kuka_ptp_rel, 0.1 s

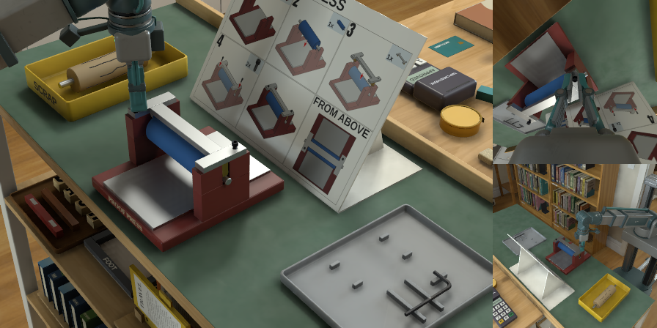R joints 14 109 77 77 0 -109 16, 616 -137 141, 0 0 -100, 49 87 0, 9. Torso joints 541. Base. Camera 70 -1090 832, 50 62 -60, 78 -62 0

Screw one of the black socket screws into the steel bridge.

PTP_REL {A1 0.01, A2 0.02, A3 -0.3, A4 -0.3, A5 -0.01, A6 0.07, A7 6.30}
GRIP(0.0)
